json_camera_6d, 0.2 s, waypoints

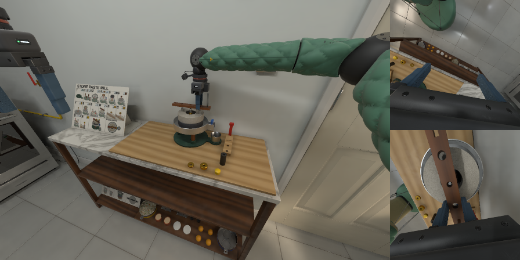R 20 -124 664, -1 86 51, 31 -48 82, 29. L -323 -47 259, 0 86 51, -100 -3 5, 110. Camera 447, 0 -86 -51
{"right": {"position": [0.020, -0.124, 0.664], "rotation": [-0.951, -0.165, 0.261, 0.309, -0.481, 0.821], "gripper": 0.029}, "left": {"position": [-0.323, -0.047, 0.259], "rotation": [-0.063, 0.509, -0.859, -0.998, -0.033, 0.053], "gripper": 0.110}}

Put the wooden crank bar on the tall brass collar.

{"right": {"position": [0.021, -0.119, 0.667], "rotation": [-0.951, -0.166, 0.261, 0.309, -0.481, 0.820], "gripper": 0.020}, "left": {"position": [-0.323, -0.047, 0.259], "rotation": [-0.063, 0.509, -0.858, -0.998, -0.034, 0.053], "gripper": 0.110}}
